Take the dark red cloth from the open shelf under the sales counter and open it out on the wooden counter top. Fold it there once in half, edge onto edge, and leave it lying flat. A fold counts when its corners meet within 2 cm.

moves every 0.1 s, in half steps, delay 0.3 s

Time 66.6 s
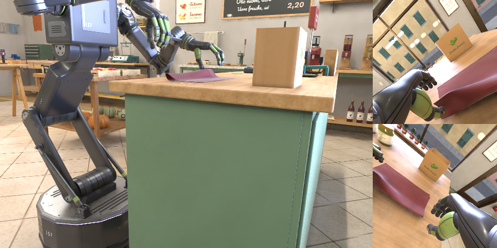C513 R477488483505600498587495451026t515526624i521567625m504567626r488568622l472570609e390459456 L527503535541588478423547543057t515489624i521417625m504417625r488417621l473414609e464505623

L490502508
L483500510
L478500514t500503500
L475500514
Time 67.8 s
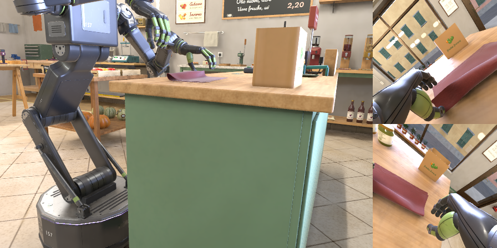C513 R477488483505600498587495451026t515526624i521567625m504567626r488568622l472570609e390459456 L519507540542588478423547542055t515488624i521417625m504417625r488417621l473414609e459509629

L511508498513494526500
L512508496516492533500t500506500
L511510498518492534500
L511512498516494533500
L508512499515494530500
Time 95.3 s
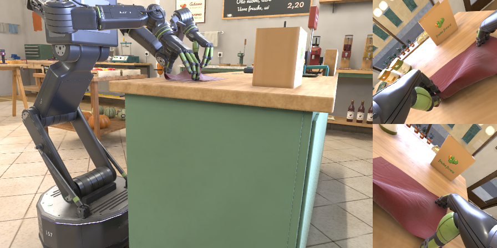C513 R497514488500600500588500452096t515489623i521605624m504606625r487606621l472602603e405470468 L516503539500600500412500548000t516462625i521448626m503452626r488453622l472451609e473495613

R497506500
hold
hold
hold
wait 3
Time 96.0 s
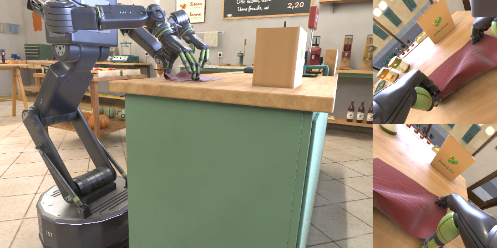C513 R497514488500600500588500452096t515489623i521605624m504605625r487606621l472602603e405470468 L512504540500600500412500548000t516462625i521448626m503452626r488453622l472451609e472497614

Rm500498500
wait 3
Rm500499501
R496498502 L496498502496500495500
R494484501 L492496504490500483500
R493472500m500498501 L490496508486500475500
R488464499500500500500m500499500 L487494508485500472500
R484464499497500498500m500501500 L487494508485500472500
R479468495496500495500 L488496506486500471500
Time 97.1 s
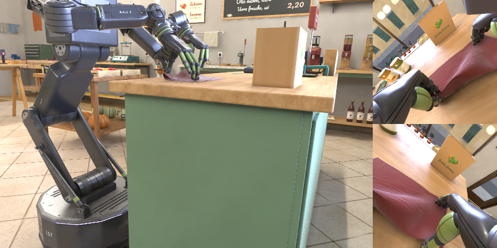C513 R497513488499600501588501452096t515489623i521605624m504605626r487606621l472602603e405469467 L512504540505600497412506548000t516462625i521448626m503452626r488453622l472451609e471499616

R477470494497500493500e483486483 L489498505485500472500
R477470494497500493500 L488498506485500472500
R477470494496500495500 L488500506483500471500
R476470496496500495500 L488500506483500471500e473516539
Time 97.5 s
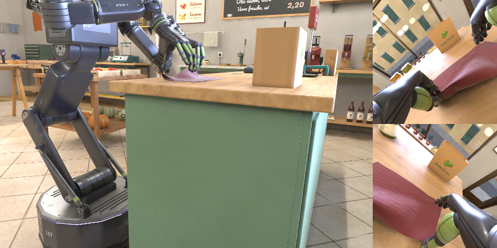C513 R494506488501600499588499452096t515489623i521605624m504605626r487606621l472602603e403467465 L511503541526596486416529545000t516462625i521448626m503452626r488453622l472451609e466504625

R480474498498500496500 L489500505487502476500
hold
R497496500 L497498500
hold
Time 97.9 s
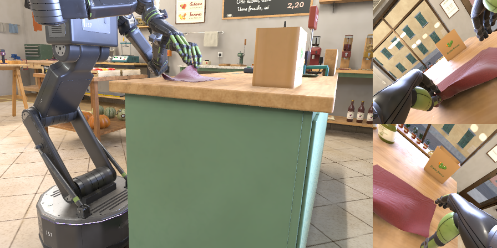C513 R489500486506600497588494452096t515489623i521605624m504605626r487606621l472602603e399464462 L509503541545586476424551541000t516462625i521448626m503452626r488453622l472451609e460508633

hold
hold
hold
hold
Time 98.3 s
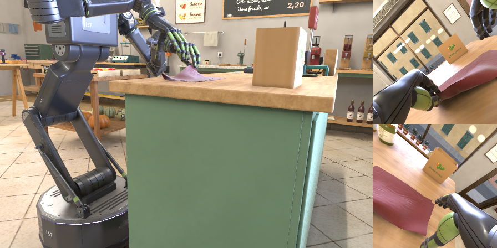C513 R488498486506600497588493452096t515489623i521605624m504605626r487606621l472602603e398464461 L509503542549583473427556540000t516462625i521448626m503452626r488453622l472451609e458509635

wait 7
L491502506
L482508512
L476514513
L478514511
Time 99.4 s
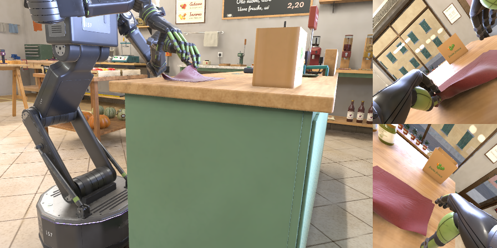C513 R488498486506600497588493452096t515489623i521605624m504605626r487606621l472602603e398464461 L509503542549583473427556540000t516462625i521448626m503452626r488453622l472451609e458509635

L483516510
L487516508
L492510504
hold
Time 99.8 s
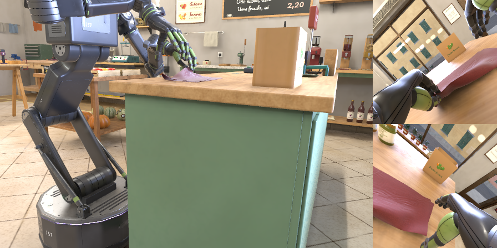C513 R488498486506600497588493452096t515489623i521605624m504605626r487606621l472602603e398464461 L505506544549583473427556540000t516462625i521448626m503452626r488453622l472451609e455511637

hold
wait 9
L499496502504500505500t501486495i499509497m501503498r499499500l500498500
L502496501508498513500t500500499i500496501m500490501r498488502l497489502
L503492500511498520500t499518500i500480501m500476501r498472502l498472502
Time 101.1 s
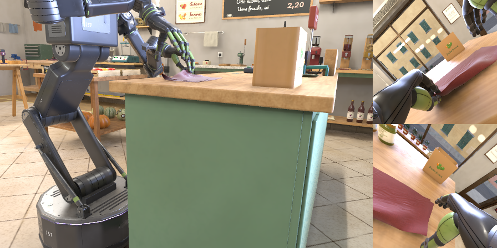C513 R488498486506600497588493452096t515489623i521605624m504605626r487606621l472602603e398464461 L504508544549583473427556540000t516462625i521448626m503452626r488453622l472451609e453512639

L503492500513500524500t499527500i499471499m500465501r500469501l501468500
L501492498513500526500i499474499m501475500r501480499
L500492500515500528500i500484498m501486498r502491498l502488498
L502486501517500529500r501494498l501495499
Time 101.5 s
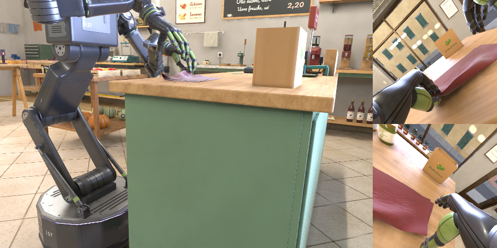C513 R488498486506600497588493452096t515489623i521605624m504605626r487606621l472602603e398464461 L504508545542588478422547542005t515464624i522444627m503443626r486442623l469440611e456510636

L500478503515500528500m500499499e536472459
L502468504513500526500e537468460
L508460503511500522500
L526456498509500516500
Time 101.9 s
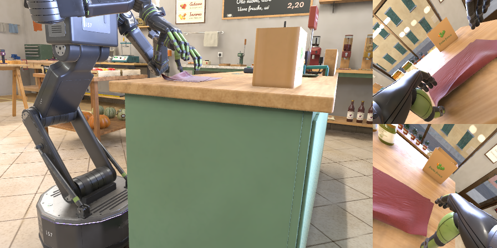C513 R488498486506600497588493452096t515489623i521605624m504605626r487606621l472602603e398464461 L503507545523597488415526546056t515489624i521418625m504418625r487420622l472416610e462507628

L543460494506500512500
L558476487506498509500
L567494481503500507500
L571508479502500504500
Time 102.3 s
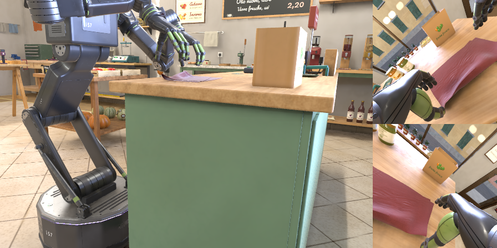C513 R488498486506600497588493452096t515489623i521605624m504605626r487606621l472602603e398464461 L505500545507600496412508548057t515489624i521417625m504417625r488417621l472415609e470500619

L567512481502500501500
L541508487500500500500
hold
hold
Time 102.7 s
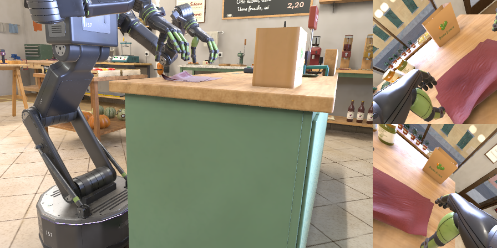C513 R488498486506600497588493452096t515489623i521605624m504605626r487606621l472602603e398464461 L519498541501600500412501548057t515489624i521417625m504417625r488417621l472415609e475493613

hold
hold
hold
hold
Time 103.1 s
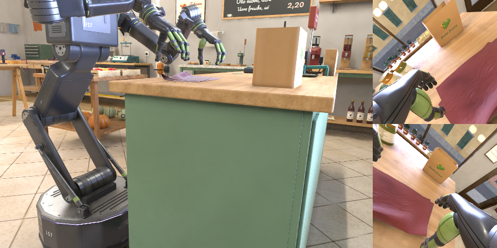C513 R488498486506600497588493452096t515489623i521605624m504605626r487606621l472602603e398464461 L524499540500600500412500548057t515489624i521417625m504417625r488417621l472415609e476491612

hold
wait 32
L503516492500514500500
L508536486500528500500
L509548487500530500500
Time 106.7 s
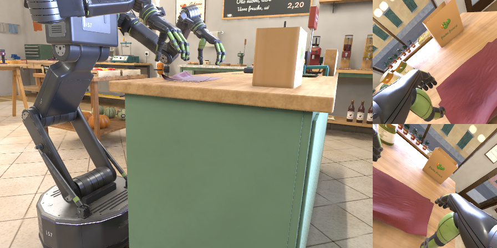C513 R488498486506600497588493452096t515489623i521605624m504605626r487606621l472602603e398464461 L524499540501600500412501548057t515489624i521417625m504417625r488417621l472415609e476491612

L508546489500526500500
L503538492500516500500
L500528497
L497514500
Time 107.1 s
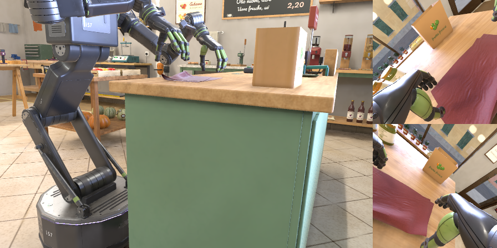C513 R488498486506600497588493452096t515489623i521605624m504605626r487606621l472602603e398464461 L526505537500600500420500561057t515489624i521417625m504417625r488417621l472415609e475492613

hold
hold
L499504502t501500500
hold
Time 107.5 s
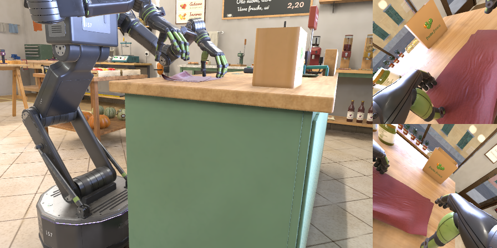C513 R488498486506600497588493452096t515489623i521605624m504605626r487606621l472602603e398464461 L527511536501600500425500566057t514489624i521417625m504418625r488417621l472415609e474494614

hold
Lt501499500m500499500
hold
Li499500501m500499501
hold
L499504502t501490500i500510500m500509500r500510500l500509500
L503504500t501489500i500505500m500502500r500506500l500506500
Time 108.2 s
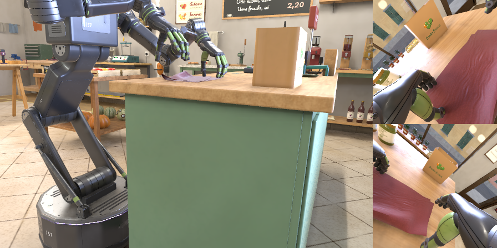C513 R488498486506600497588493452096t515489623i521605624m504605626r487606621l472602603e398464461 L527511536500600500425500566057t514490624i521417625m504417625r488417621l472415609e474494614

L504506498502500501500t502475496i500512498m500506498r500505500l500505500
L502506497t503462489i499518496m500509497r500504500l500504500
L502504497t503465489i499519496m500512498r500505500l500505500
L504502498t502477492i500516497m500511499r500507500l500507500
L504500498t500494499m500509500r500509500l500509500
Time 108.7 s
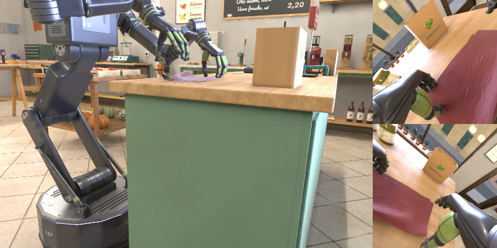C513 R488498486506600497588493452096t515489623i521605624m504605626r487606621l472602603e398464461 L527511535500600500425500566043t515481624i521424625m504422625r488423621l472421609e475493613

Lt500502502i500505500m500505500r500509500l500509500
L500500500t499506504i500503500m500502501r500508500l500507500
Lt498509504i500501500r500505500l500505500
Lt498509504i500500501m500500501r500504500l500504500
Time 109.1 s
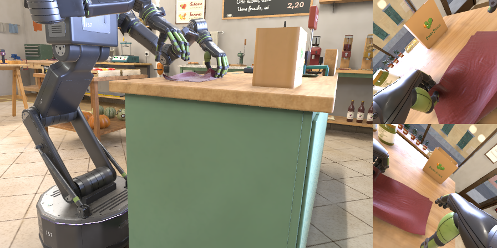C513 R488498486506600497588493452096t515489623i521605624m504605626r487606621l472602603e398464461 L529512534500600500425500566001t517453617i521438623m504435623r488431621l472429610e475493612

Lt499507503i500498501
Lt499506502m500499501
Li500498501r500501500l500501500
Lm500500501r500501500l500501500
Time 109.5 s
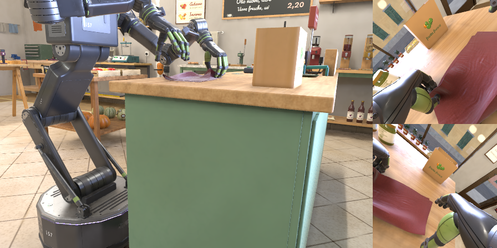C513 R488498486506600497588493452096t515489623i521605624m504605626r487606621l472602603e398464461 L529512534500600500425500566006t516460621i521440623m504438624r488439621l472437610e475493612

Lt500503501
Lt500503501
Lr500501500
Ll500501500
L500504500t500505502i500496501m500497501r500498501l500498500
L503504500t500513502i500488501m500490501r500489501l499488501
L504504498t500521502i500481501m500482501r500478500l500481501
L504506498t500522501i500481500m500482500r500482500
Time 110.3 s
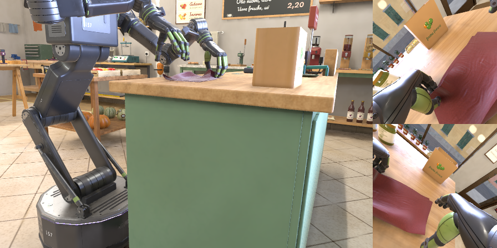C513 R488498486506600497588493452096t515489623i521605624m504605626r487606621l472602603e398464461 L529511534500600500425500566011t515465623i521439624m504438625r488442621l472439609e475493612

L504506498t500521500i500484500m500485500l501487499
L504506498t501517499i500489499m500489499r500493500l501492498
L504506498t501514499i500493500
L504506498m500494500
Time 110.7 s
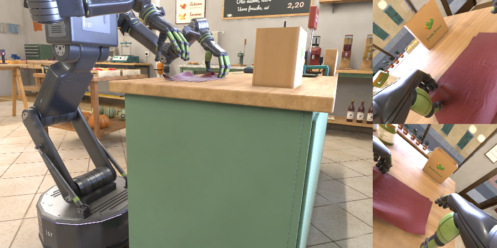C513 R488498486506600497588493452096t515489623i521605624m504605626r487606621l472602603e398464461 L530511533500600500425500566040t515479625i521423625m504423625r487424622l472423611e475492611

L503504495l500499500
L503504495t501491500i500504500m500501500r500503500l500503500
L505504496t501474499i500512500m500507500
L505504496t502461494i500518498m500511499
